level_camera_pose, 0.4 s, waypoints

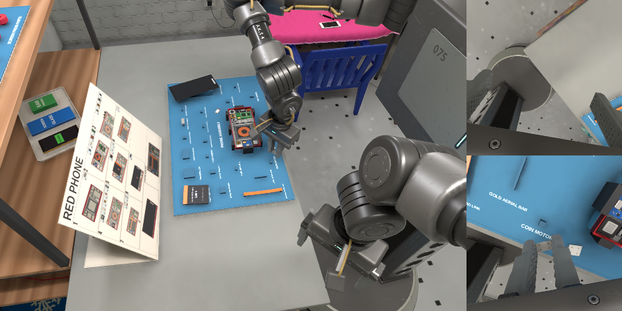R 127 778 597, 0 100 0, -74 0 67, 18. L 178 592 206, 0 100 0, -76 0 65, 110. Base. Camera 836, 0 80 60, 100 0 0
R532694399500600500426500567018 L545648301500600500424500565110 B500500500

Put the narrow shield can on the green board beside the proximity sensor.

R519694429500600501464500593011 L545648302
